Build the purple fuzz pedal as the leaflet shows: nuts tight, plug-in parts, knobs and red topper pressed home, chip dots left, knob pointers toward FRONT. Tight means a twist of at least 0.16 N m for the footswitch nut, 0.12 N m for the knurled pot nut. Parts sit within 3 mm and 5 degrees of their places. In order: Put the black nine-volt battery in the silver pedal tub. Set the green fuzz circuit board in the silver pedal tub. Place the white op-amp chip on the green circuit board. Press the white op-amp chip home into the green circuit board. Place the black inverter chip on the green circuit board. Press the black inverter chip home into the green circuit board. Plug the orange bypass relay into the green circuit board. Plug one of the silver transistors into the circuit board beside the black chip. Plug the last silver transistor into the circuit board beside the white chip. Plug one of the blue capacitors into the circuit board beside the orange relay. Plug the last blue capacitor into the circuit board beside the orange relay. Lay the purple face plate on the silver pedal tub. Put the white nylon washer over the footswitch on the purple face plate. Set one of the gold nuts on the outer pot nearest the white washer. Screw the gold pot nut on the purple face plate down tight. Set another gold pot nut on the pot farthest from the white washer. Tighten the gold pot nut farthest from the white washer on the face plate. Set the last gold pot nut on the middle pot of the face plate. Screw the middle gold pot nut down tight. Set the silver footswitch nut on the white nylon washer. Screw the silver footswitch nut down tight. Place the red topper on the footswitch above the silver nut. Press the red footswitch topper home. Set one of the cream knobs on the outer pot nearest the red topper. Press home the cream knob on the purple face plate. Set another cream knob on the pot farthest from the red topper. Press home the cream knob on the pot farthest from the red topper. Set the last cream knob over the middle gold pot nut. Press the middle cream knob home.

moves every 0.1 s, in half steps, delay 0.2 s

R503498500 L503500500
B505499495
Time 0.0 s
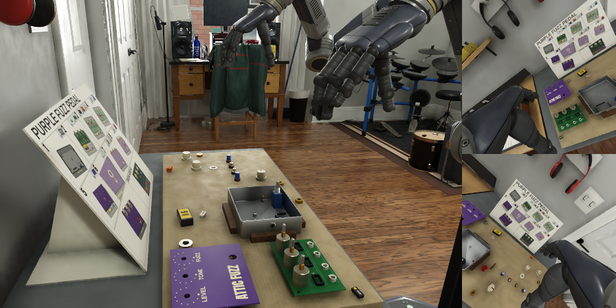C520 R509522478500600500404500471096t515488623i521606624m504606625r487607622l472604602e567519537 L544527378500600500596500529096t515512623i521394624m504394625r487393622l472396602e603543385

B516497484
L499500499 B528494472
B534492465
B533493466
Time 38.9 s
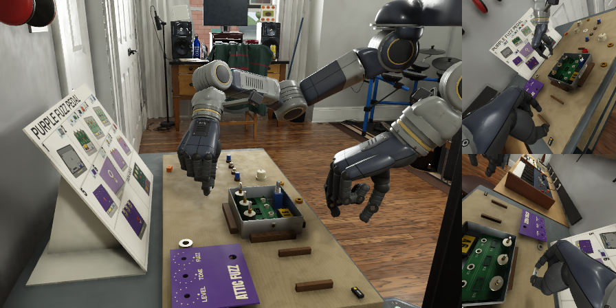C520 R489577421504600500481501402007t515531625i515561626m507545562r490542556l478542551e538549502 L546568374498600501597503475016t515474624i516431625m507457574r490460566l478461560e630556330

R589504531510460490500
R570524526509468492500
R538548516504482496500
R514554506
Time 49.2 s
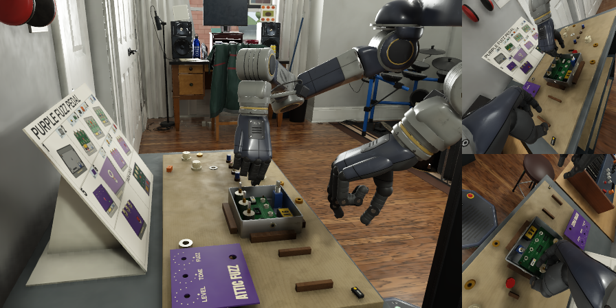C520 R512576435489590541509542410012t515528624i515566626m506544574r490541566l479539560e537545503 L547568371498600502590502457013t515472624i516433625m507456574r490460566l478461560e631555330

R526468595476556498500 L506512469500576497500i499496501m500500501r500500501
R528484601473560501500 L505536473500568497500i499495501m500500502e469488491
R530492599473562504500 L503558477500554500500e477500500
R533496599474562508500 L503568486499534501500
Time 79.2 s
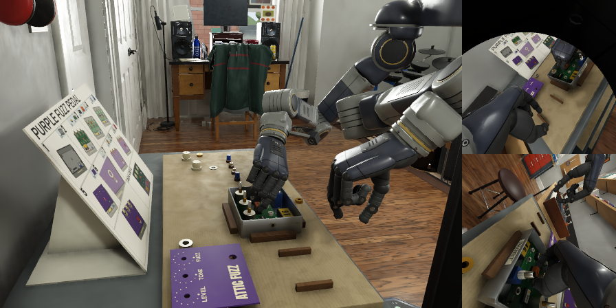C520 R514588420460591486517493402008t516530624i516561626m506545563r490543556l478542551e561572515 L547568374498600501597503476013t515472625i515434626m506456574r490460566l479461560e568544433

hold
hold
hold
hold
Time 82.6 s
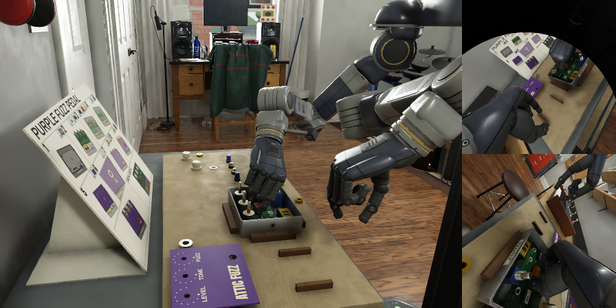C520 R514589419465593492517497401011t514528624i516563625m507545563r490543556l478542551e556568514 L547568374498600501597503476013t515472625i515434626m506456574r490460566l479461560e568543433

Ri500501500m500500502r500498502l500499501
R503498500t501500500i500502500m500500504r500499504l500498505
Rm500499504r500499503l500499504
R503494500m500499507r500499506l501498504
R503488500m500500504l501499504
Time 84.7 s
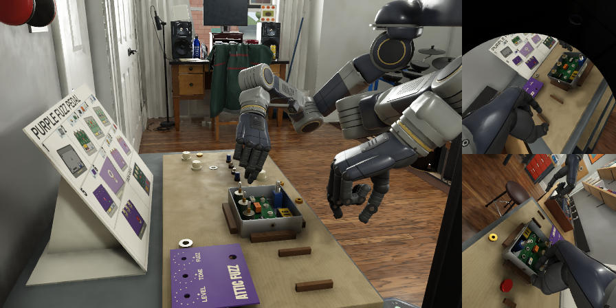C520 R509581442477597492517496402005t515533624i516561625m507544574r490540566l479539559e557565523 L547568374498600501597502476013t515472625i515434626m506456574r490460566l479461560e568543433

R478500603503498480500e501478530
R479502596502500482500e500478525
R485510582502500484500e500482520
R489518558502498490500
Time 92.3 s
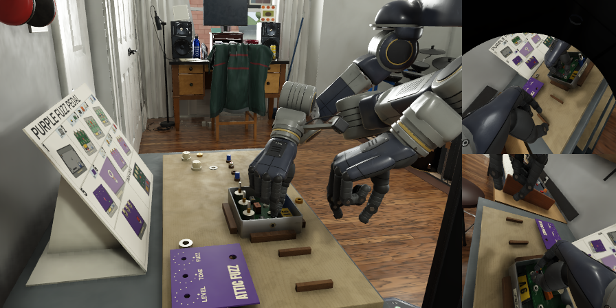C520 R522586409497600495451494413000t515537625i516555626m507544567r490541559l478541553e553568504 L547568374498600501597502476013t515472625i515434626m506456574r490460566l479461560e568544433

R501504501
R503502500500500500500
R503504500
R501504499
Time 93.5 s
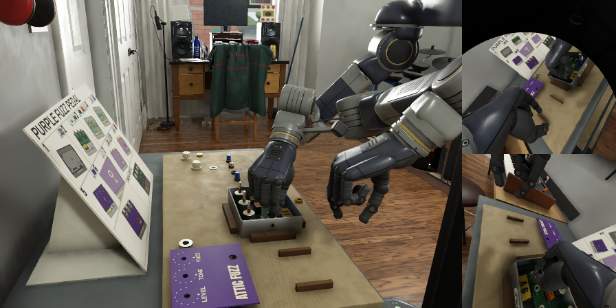C520 R522588409497600495451494413000t516537625i516555626m507544567r490541559l478541553e553568504 L547568374498600501597503476013t515472625i515434626m506456574r490460566l479461560e568544433

R501506499t501518493i503482492m500501498r500501499l500500499
R503508500t502519493m500501498r500501498
R503510500t502518493m500501498r500501498l500501498
R501510499m500500498r500501498
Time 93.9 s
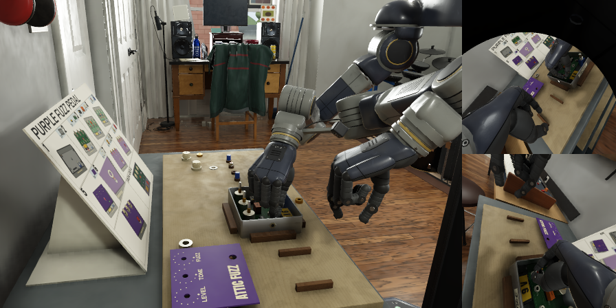C520 R521588409497600495451494413000t516537625i516554625m507544566r490542559l478541553e553569504 L547568374498600501597503476013t515472625i515434626m506456574r490460566l479461560e568544433

R500510500
R501510501
R501510501
R500512500
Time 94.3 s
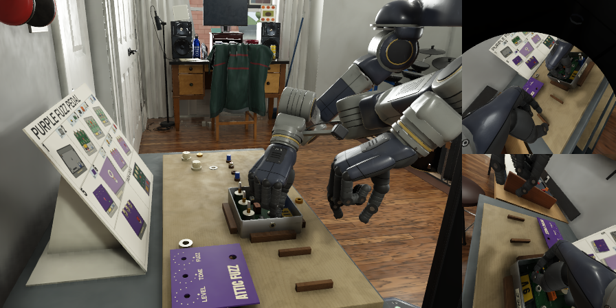C520 R522589409497600495451494413000t516537624i516554625m507545563r490543556l478542551e554569504 L547568374498600501597503476013t515472625i515434626m506456574r490460566l479461560e568544433

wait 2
R501508501
R501504501
R500502500
R500500500
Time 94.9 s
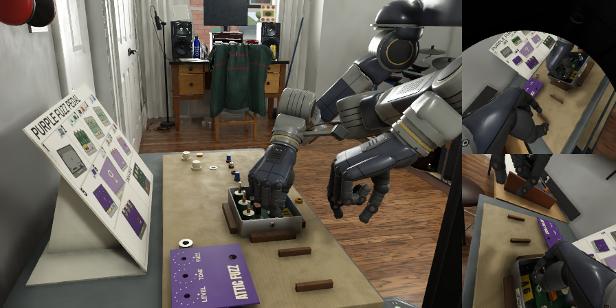C520 R522589409497600495451494413000t516538624i516554625m507545563r490543556l478542551e554569504 L547568374498600501597503476013t515472625i515434626m506456574r490460566l479461560e568544433

R501500501
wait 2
Rt500509497i501491497
Rt501500500i500499500
Rt500499500i500501500
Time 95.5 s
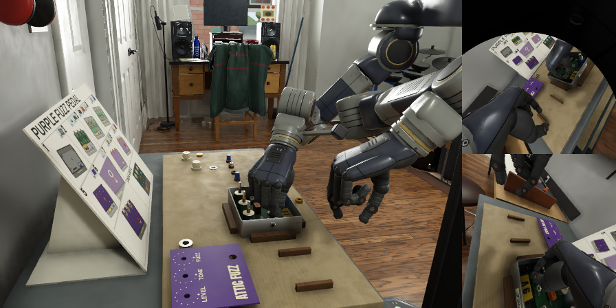C520 R522589409497600495451494413000t516537624i516555626m507545563r490543556l478542551e554569504 L547568374498600501597503476013t515472625i515434626m506456574r490460566l479461560e568544433

Rt500497500i500502500
Rt500497500i500503500
hold
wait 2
Ri500502500m500498503r500498503l501498502
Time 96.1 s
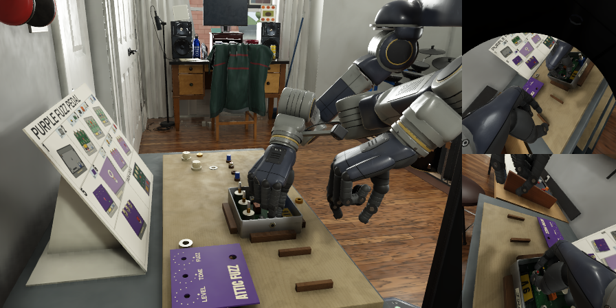C520 R521589409497600495451494413004t516533625i516558626m507545563r490543556l478542551e554569504 L547568374498600501597502476013t515472625i515434626m506456574r490460566l479461560e568544433

Rt499500500m500497505r500499503l500499503
Ri499502500m500499507r500498506l501498505
Rr500499505l500499503
Rr500500503
R501498499m499500502r500500502l500500502
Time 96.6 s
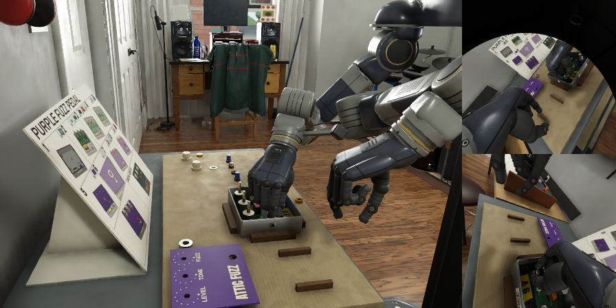C520 R522589409497600495451494413004t515533625i516560626m507543569r490541561l478540555e554569504 L547568374498600501597503476013t515472625i515434626m506456574r490460566l479461560e568544433

R501494499m499500502r500500502
R503488500m500500502r500500502
R503482500m500500502r500500502l501500502
R503478500m500501502
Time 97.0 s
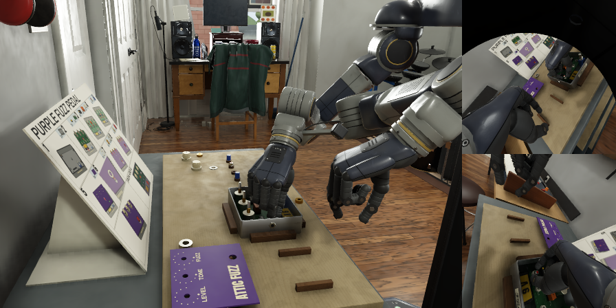C520 R521589409497600495451494413004t515533625i515560626m506543572r490541565l478540558e554569504 L547568374498600501597502476013t515472625i515434626m506456574r490460566l479461560e568544433

R503482500e487486501
R500490500e491490503
hold
R503500500
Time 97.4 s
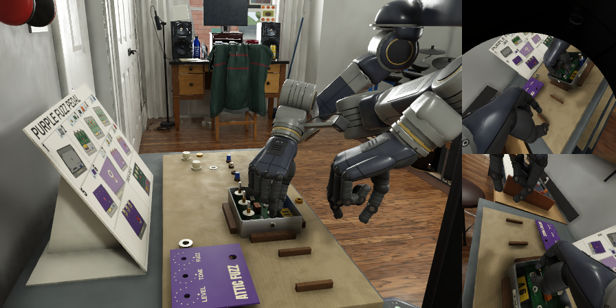C520 R522585409497600495451494413004t515533625i515560626m506544574r490541566l479539559e552567504 L547568374498600501597503476013t515472625i515434626m506456574r490460566l479461560e568543433

hold
hold
R501502501t500505500i501494500
R500504503t500506500
Rt500506500i501493500
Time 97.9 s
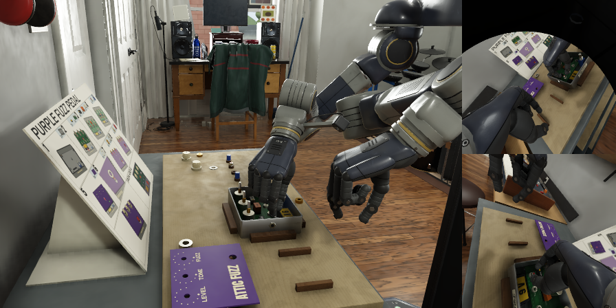C520 R522585409497600495451494413004t515533625i515560626m506544574r490541566l479539559e551567504 L547568374498600501597502476013t515472625i515434626m506456574r490460566l479461560e568543433

Rt500505500i501494499
R503500500t500504500
R503502500t500506498i501493498m500500499r500500499
R503504500m500500497r500500497l500500498
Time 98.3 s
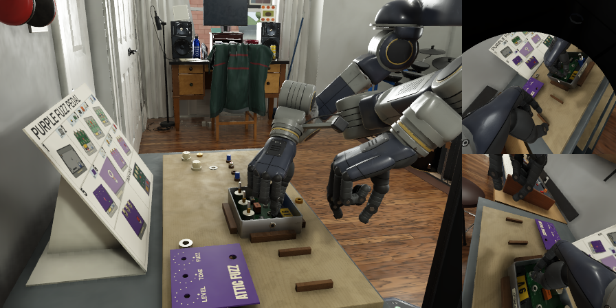C520 R521586409497600495451494413000t515540625i517553626m506544574r490541566l479539559e552567504 L547568374498600501597502476013t515472625i515434626m506456574r490460566l479461560e568543433

R500506500
R501508501m500500497r500500497l500500497
R501510501t500508498i501493498m500500497r500501497
R501512501t501513495i502488495m500500497l500501498
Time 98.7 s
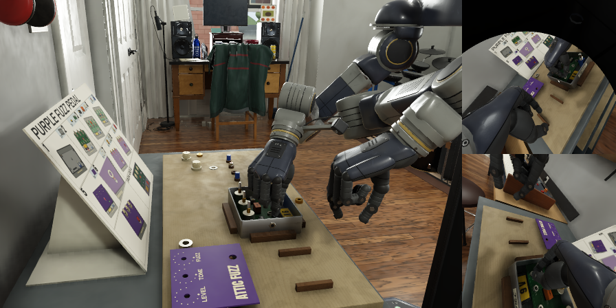C520 R521587409497600495451494413000t515540625i517551625m506544572r490541564l479540557e552567504 L547568374498600501597503476013t515472625i515434626m506456574r490460566l479461560e568543433

R501514501t502516494i503485494m500500497r500500497l501501498
Rm500500497r500500497l501501498
Rm500500497l500501498
R500506500m500500497r500501497l500500498
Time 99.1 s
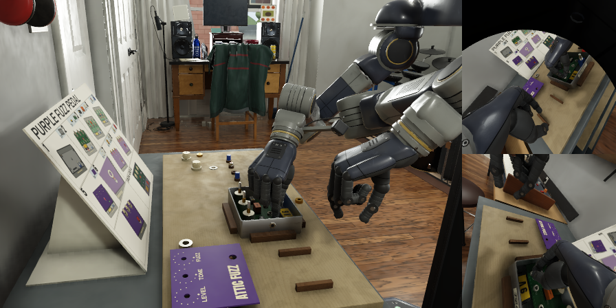C520 R522587409496600494451493413000t516542624i522550625m506544568r490541560l479540554e553568505 L547568374497600501597503476013t515472625i515434626m506456574r490460566l479461560e568543433

R497500500t502511496i495492496m500500497l500501498
R497494500t502509497i494494497m500501498
R499488499t503512496i496490495r500501499
R500480500i500488495
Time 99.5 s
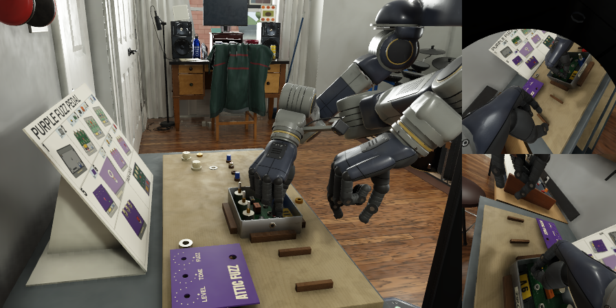C520 R522587409497600495451494413000t512544623i521547625m506544564r490542557l478542552e553568505 L547568374498600501597502476013t515472625i515434626m506456574r490460566l479461560e568543433

R499470501
R501466501
R501466501t506498502i498504501m500499503r500499502l500499502
R503478500m500499506r500498505l501498504
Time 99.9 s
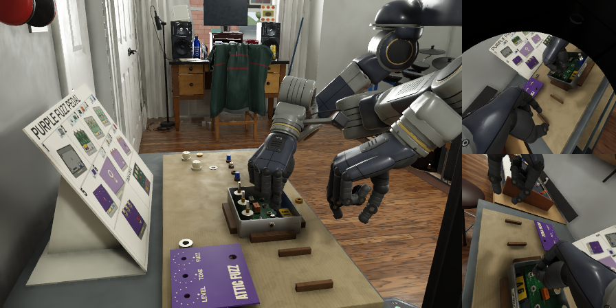C520 R521582409497600495451494413000t509545623i519547624m506545563r490543556l478542551e551566504 L546568374498600501597502476013t515472625i515434626m506456574r490460566l479461560e568543433

Rt506500501i498503501m500499507r500498506l501498505
Rm500500506r500499506l500499505
Rt506503500i500499500m500500504
Rt506504499i500498499
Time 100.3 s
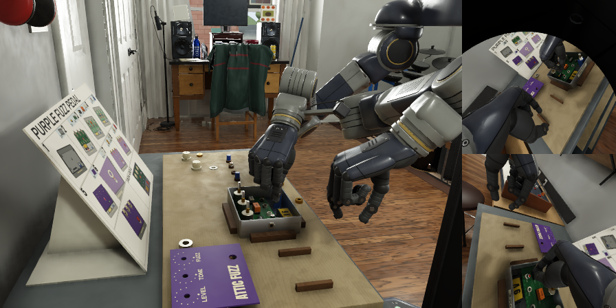C520 R522579409497600495451494413000t509542624i517550625m506544570r490540562l479540556e549564503 L547568374498600501597503476013t515472625i515434626m506456574r490460566l479461560e568543433

Ri501497499m500499500r499500500l501500500
Rt505504499m500500499r500500499l501500499
R500500500t505504499m500500497r500500498l500500498
R499506501r500500497l500500498
R496512501t505503499m500500498r500501498l500500498
R496520501m500500498r500501498
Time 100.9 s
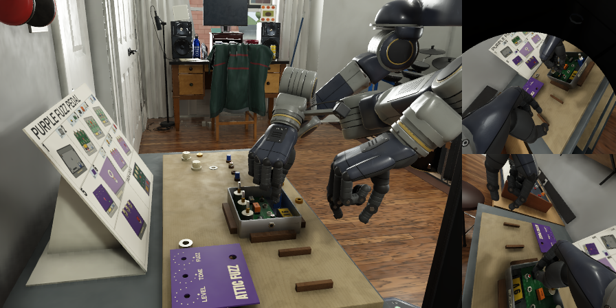C520 R521579409497600495451494413000t510543624i518550625m506544571r490540564l479540557e549564503 L547568374498600501597502476013t515472625i515434626m506456574r490460566l479461560e568543433

R500522500
R503520500i501498499
R503514500t504502499
R501510501
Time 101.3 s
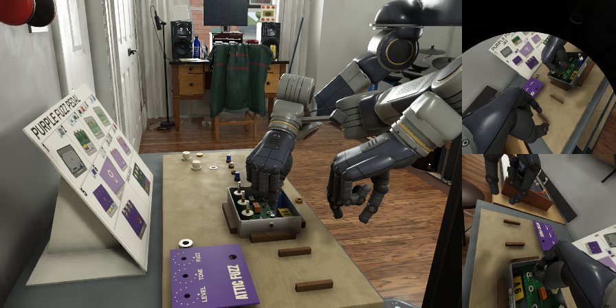C520 R521583409497600495451494413000t510543623i518550625m506544568r490541561l479540555e551566504 L547568374498600501597502476013t515472625i515434626m506456574r490460566l479461560e568543433

R501508501
Ri500499500
R503502500
R503504500
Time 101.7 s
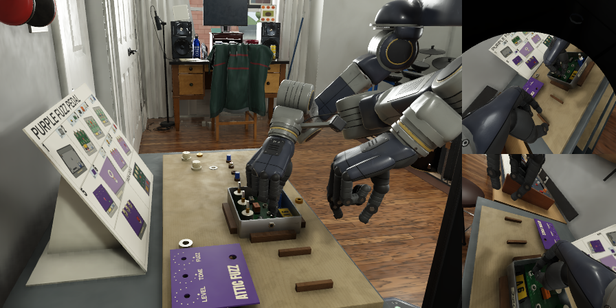C520 R521586410497600495451494413000t510543623i519550625m506544568r490541561l479540555e552567504 L547568374498600501597502476013t515472625i515434626m506456574r490460566l479461560e568543433

R501506499e497498503
R501508499
R503510500
R503514500t503502499
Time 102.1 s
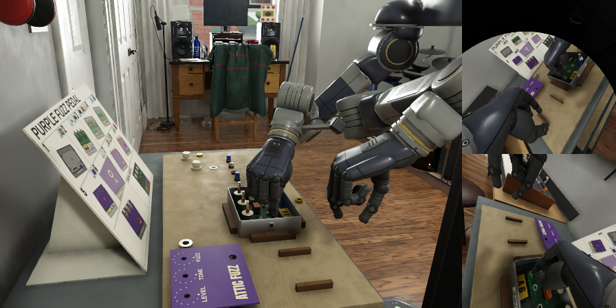C520 R521587409497600495451494413000t510543623i519550625m506544568r490541561l479540555e552568504 L547568374498600501597503476013t515472625i515434626m506456574r490460566l479461560e568543433

R501518501t504507498i501495498
Rt505513495i502489495m500501498r500501498l500501498
R503516503t505514495m500500497r500500497
R504510501t505512496i499490496m500500497r500501497l501501498
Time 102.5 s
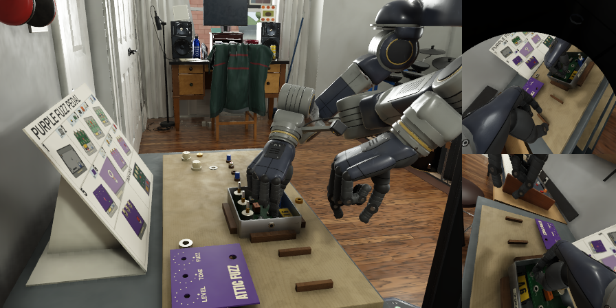C520 R521587409496600494451493413000t510542623i519548625m506544568r490541561l479540555e553568505 L547568374497600501597503476013t515472625i515434626m506456574r490460566l479461560e568543433

R506502503i497493497m500500497r499501498l500501498
R504494504t503505499i496494497m500501498r499501498l500501498
R503486503t503497502i495504501l500500499
R503478500t504505499i496496498m500500501r500500501l501500500
